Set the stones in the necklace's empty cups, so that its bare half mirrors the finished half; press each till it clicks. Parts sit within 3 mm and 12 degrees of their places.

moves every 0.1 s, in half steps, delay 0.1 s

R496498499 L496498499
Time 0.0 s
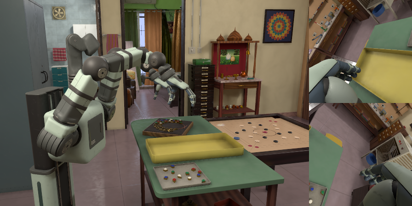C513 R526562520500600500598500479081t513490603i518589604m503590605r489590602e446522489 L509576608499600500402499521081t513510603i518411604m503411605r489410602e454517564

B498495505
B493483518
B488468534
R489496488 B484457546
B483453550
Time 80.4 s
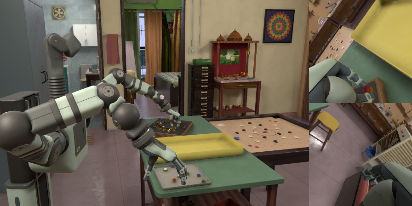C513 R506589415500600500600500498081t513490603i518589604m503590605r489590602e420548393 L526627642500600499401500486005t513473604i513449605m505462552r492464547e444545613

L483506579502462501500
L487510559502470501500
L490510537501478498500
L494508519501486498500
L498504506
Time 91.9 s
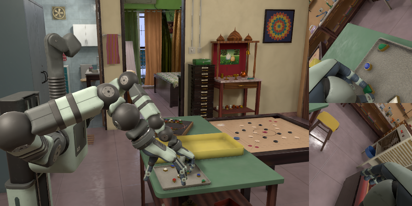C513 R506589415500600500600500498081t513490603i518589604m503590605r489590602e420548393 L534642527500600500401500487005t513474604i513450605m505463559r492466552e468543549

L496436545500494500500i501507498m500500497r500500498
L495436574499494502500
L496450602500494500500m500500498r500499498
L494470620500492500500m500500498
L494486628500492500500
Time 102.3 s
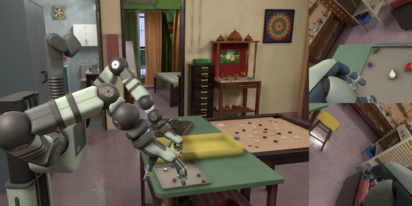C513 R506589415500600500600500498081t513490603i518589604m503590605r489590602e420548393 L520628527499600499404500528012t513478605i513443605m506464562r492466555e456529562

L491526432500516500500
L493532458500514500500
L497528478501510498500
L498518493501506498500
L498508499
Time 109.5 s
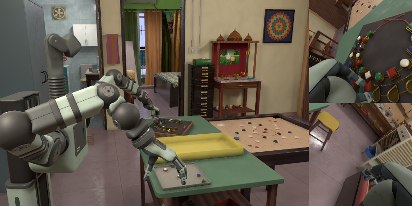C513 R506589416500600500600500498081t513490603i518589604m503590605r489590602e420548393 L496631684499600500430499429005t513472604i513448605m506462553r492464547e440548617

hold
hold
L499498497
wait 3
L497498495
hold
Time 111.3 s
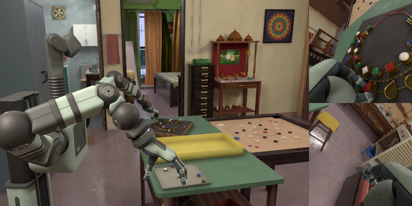C513 R506589416500600500600500498081t513490603i518589604m503590605r489590602e421548393 L495635683500600500430500428005t513472604i513448605m506462553r492464547e440549618

L498504499
L499504497
hold
L498502499
L498502499
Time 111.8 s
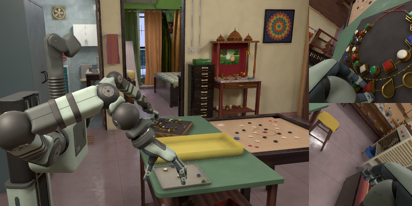C513 R506589416500600500600500498081t513490603i518589604m503590605r489590602e421548393 L495636683500600500430500428005t512472605i513448605m506462553r492464547e440550619

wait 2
Lt501496499i501504499
Lt501500500i500500501
Lt500501500i500499500
hold
Lt500501500i500499499
Lt500501500i500498500
L498498499t500504500i500495500
Lt500505500i500497500
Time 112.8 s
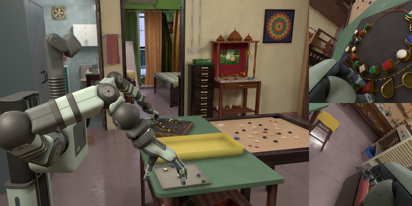C513 R506589416500600500600500498081t513490603i518589604m503590605r489590602e421548393 L495637683500600500430500428008t512475605i513446605m506462553r492464547e440550619

Li500499500
Lm500501503r500501503
L499494497i499500500m500502506r500502505
L499488497t501500500i500499500m500502506r500502506
L500482500499500497500r500501505
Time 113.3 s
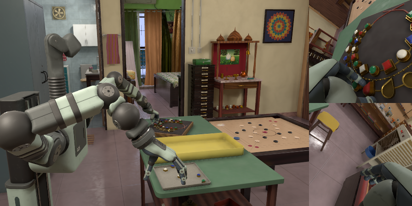C513 R506589416500600500600500498081t513490603i518589604m503590605r489590602e420548393 L495636683500600500430500428013t512479605i513444605m506463556r492466550e440549619

L501480503m500501503r500500504
L506482506497500497500m499500502
L513488513494500494500
L514494515492500493500m500500502
L510500514m500500502
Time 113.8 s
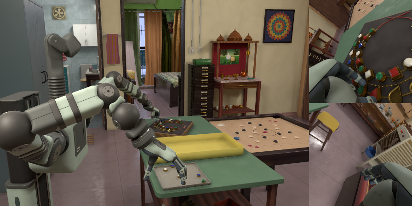C513 R506589415500600500600500498081t513490603i518589604m503590605r489590602e420548393 L497633685503600497430500428013t513479605i513443605m505464560r492466555e439550620

L506504506
L502508501m500499501
L500508500
L498512499t500499500
L498518499
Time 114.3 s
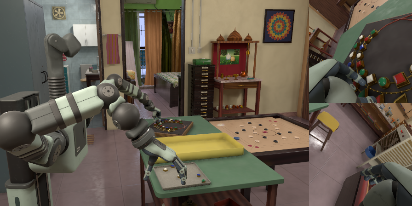C513 R506589415500600500600500498081t513490603i518589604m503590605r489590602e421548393 L499633687505600495430500428014t513480605i513442605m505464562r492466555e440554622

L496524499500500500500
L496528501
Lt501498500
hold
Lt502498500
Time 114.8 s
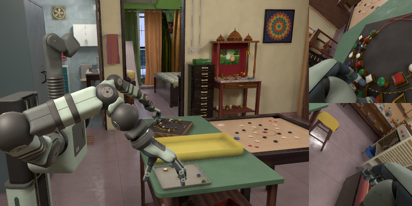C513 R506589415500600500600500498081t513490603i518589604m503590605r489590602e421548394 L499634686505600495430500428014t511479604i513442605m505464562r492466555e440555622

hold
L497512497500502500500
L497486491500506500500t503498500
L502468475501516498500
L504462457503526499500t501501500
L503472432502538501500t499501500
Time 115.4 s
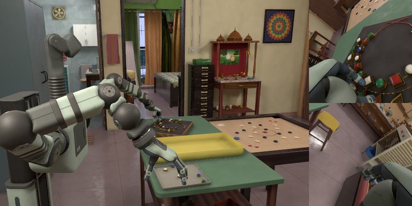C513 R507589416500600500600500498081t513490603i518589604m503590605r489590602e421548394 L500631684504600494426499433012t514477604i513442605m505464562r492466555e439551620

L509480408502546501500
L513488397502552501500
L514494393502554501500
L514496393500552500500
L512498392500552500500
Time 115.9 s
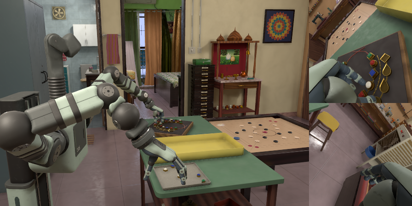C513 R506589416500600500600500498081t513490603i518589604m503590605r489590602e421548393 L503627658501600495403500474013t513478604i513442605m505464562r492466555e437540613

L511498394500552500500
L513498395502552501500
L514498393503552499500
L512498392501554498500
L512498392500554500500
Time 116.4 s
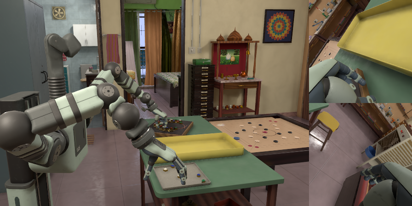C513 R506589416500600500600500498081t513490603i518589604m503590605r489590602e421548393 L506627632499600496402500517013t513478604i513442605m505464562r492466555e440536607

L511500394500552500500
L513498395501552498500
L511498394501552498500
L511498394502552501500
L512500392502552501500
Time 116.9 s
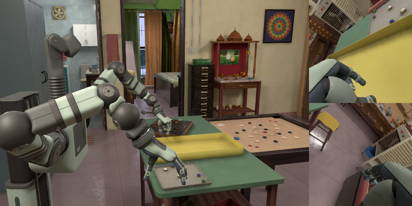C513 R506589415500600500600500498081t513490603i518589604m503590605r489590602e420548393 L510627601498600498425500566013t513478604i513442605m505464562r492466555e449534597

L514500393501552498500
L513498395501552498500
L513498397501552498500
L511498394501552498500
L511502394501552498500
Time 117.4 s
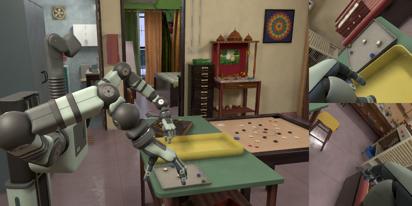C513 R506589415500600500600500498081t513490603i518589604m503590605r489590602e420548393 L514627572498600500465500594013t513478604i513442605m505464562r492466555e459536585

L511508394498552499500
L510516404498552499500
L508524423501552498500
L506530443501548498500
L503532465499540497500
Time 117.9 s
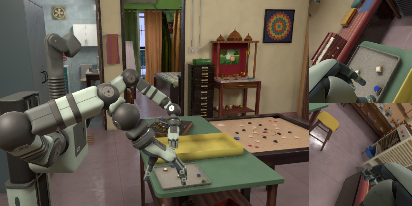C513 R506589415500600500600500498081t513490603i518589604m503590605r489590602e420548393 L517631547499600500513500599013t513478604i513442605m505464562r492466555e470546574

L499528483499528497500
L497518495500516500500
L497508501500508500500
hold
hold
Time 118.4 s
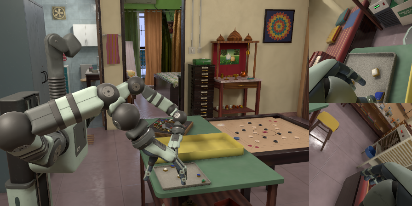C513 R506589415500600500600500498081t513490603i518589604m503590605r489590602e420548393 L518636543500600500532500595013t513478604i513442605m505464562r492466555e474552573

hold
hold
L497500503
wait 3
L498508499
L497516497500498500500
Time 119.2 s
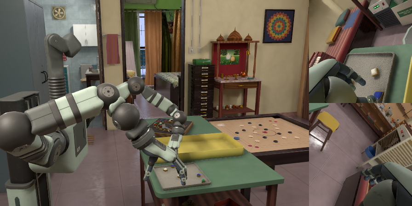C513 R506589415500600500600500498081t513490603i518589604m503590605r489590602e420548393 L518637544500600500532500595013t513478604i513442605m505464562r492466555e474552573

L497520497
L497520497500498500500
L498518499
L498512499
L497506501
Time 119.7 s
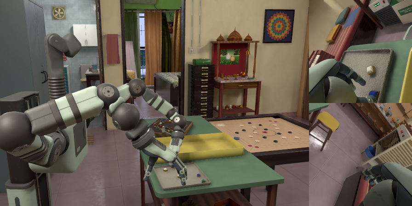C513 R506589415500600500600500498081t513490603i518589604m503590605r489590602e420548393 L518642543500600500530500595013t513478604i513442605m505464562r492466555e475555572

L496504499
L495502496
L494500492
L495498490
L495500490
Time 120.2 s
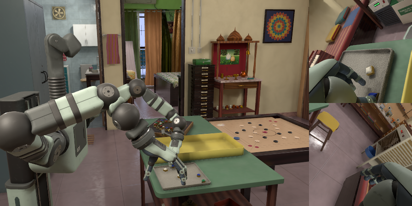C513 R506589415500600500600500498081t513490603i518589604m503590605r489590602e420548393 L517643541500600500530500595013t513478604i513442605m505464562r492466555e475554571

L495502490
L495502490500502500500
L499496497500514500500
L502494507500528500500
L503494511500534500500
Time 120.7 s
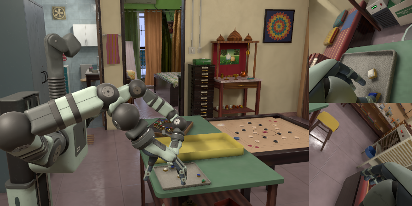C513 R506589415500600500600500498081t513490603i518589604m503590605r489590602e420548393 L517642540500600500540500592013t513479604i513442605m505464562r492466555e476556570

L501496509500532500500
L499496504501520498500
hold
L497498501500502500500
hold
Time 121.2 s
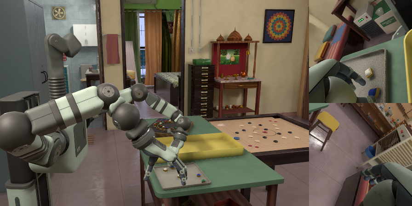C513 R506589415500600500600500498081t513490603i518589604m503590605r489590602e420548393 L518642540500600500554500584013t513479604i513442605m505464562r492466555e478560570

hold
L499506502
L499512504
L499512504
L499510504
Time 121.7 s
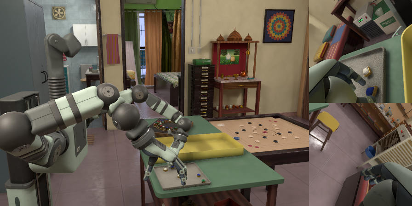C513 R506589415500600500600500498081t513490603i518589604m503590605r489590602e420548393 L518644541500600500554500584013t513479604i513442605m505464562r492466555e478562571

L499506502500502500500
L499502502
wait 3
Lt500497500i500503500
L497500501t500495500i500504500
Li500504500
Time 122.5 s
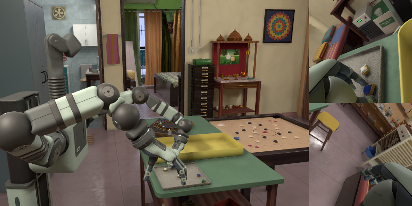C513 R506589415500600500600500498081t513490603i518589604m503590605r489590602e420548393 L518645541500600500555500584011t513477604i513444605m505464562r492466555e479563571

Lt500496500i500505500
Lt500496500i500505500
Li500505500
Lt500498499i500503499
Lt500493498i501507498m500500498r500500498
L497496503498498499500t500492497i501508497m500500497
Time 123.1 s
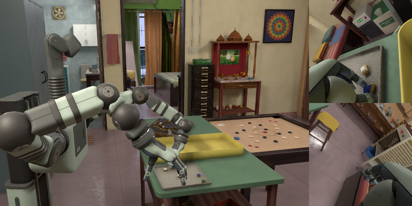C513 R506589415500600500600500498081t513490603i518589604m503590605r489590602e420548393 L518645541500600500555500584005t513474604i513448606m505463562r492466555e479563571

L497488503498492499500t501490497i502509497r500500497
L497478503500484500500m500500497
L496470505500472500500t501491498m500500497r500500498
L494458513500460500500r500500498
L491446527498452499500
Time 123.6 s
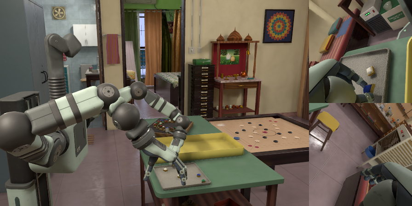C513 R506589415500600500600500498081t513490603i518589604m503590605r489590602e420548393 L518639542500600500537500593004t513473604i514449605m506463557r492466551e475554572

L490444545498448499500m500500497r500500498
L488452563500446500500
L485464577499446502500r500499498e452448543
L485476584499446502500m500500498r500499498
L484486587500446500500
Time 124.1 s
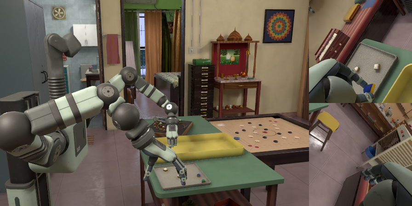C513 R506589415500600500600500498081t513490603i518589604m503590605r489590602e420548393 L515628559500600500487500599004t513473604i514449605m506463554r492465549e462538581

L484492587500448500500
L485496585500448500500m500499499r500499499
L485500585500446500500
L482500587500446500500
L482500587500446500500
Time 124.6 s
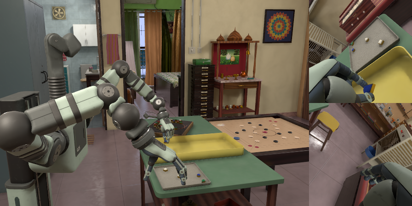C513 R506589415500600500600500498081t513490603i518589604m503590605r489590602e420548393 L511627582500600500441500581005t513473604i514449605m506462553r492464547e452532590

L485500585500446500500
L485500585500446500500
L484498587500446500500
L484498587500446500500
L485498585500446500500t502491497
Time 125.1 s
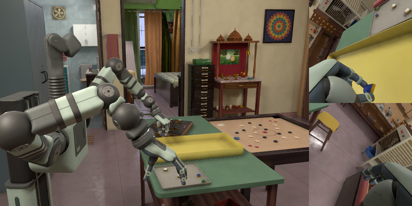C513 R506589415500600500600500498081t513490603i518589604m503590605r489590602e420548393 L507627606500600500409500542005t513473604i514449605m506462553r492464547e444530596

L483500585500448500500
L483500585500448500500
L485500585500446500500
L485500585500446500500
L485498585500446500500
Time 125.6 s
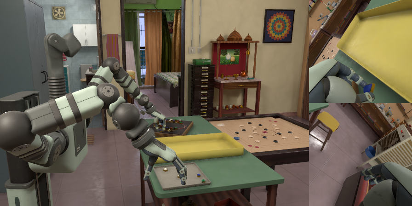C513 R506589415500600500600500498081t513490603i518589604m503590605r489590602e420548393 L503627629500600499400500493005t513473604i514449605m506462553r492464547e440530600

L485498585500446500500
L483500585500446500500
L483500585500446500500
L484500587500446500500
L485500585500446500500
